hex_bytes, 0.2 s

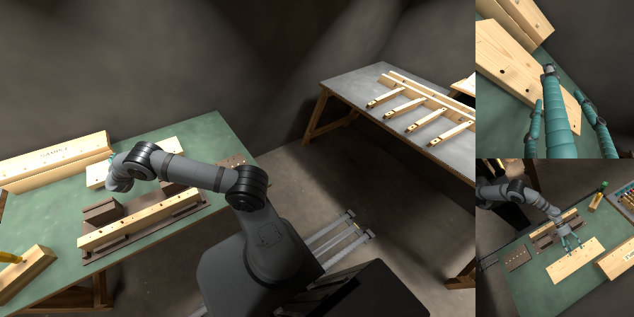R -543 709 581, -41 47 78, -23 -88 41, 92. Base. Camera 866, 0 78 62, 100 0 0

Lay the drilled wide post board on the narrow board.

80C6728C6800800800489800800800
